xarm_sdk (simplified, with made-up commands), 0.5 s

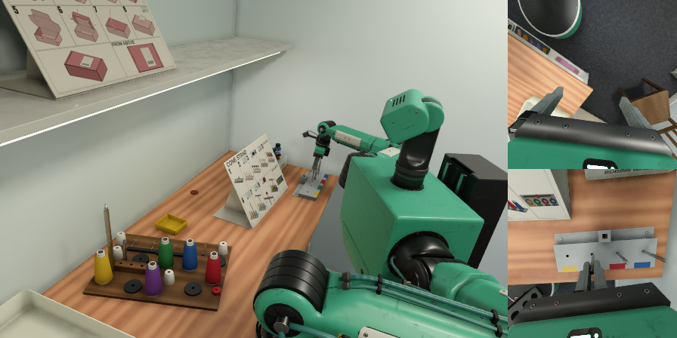R 50 -839 126, 13 -4 -99, -34 -94 0, 7. L 432 487 386, 0 0 -100, 0 100 0, 110. Base. Camera 515 779 881, -9 -90 -43, -99 6 8
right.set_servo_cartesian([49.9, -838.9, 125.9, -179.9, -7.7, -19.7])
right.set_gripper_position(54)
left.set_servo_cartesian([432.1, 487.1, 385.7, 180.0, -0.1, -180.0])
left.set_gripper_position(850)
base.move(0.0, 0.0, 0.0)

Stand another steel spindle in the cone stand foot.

right.set_servo_cartesian([50.6, -838.5, 115.9, -180.0, -7.7, -19.7])
right.set_gripper_position(0)
left.set_servo_cartesian([432.2, 487.2, 385.7, 180.0, -0.1, -180.0])
base.move(0.0, -0.1, 0.0)
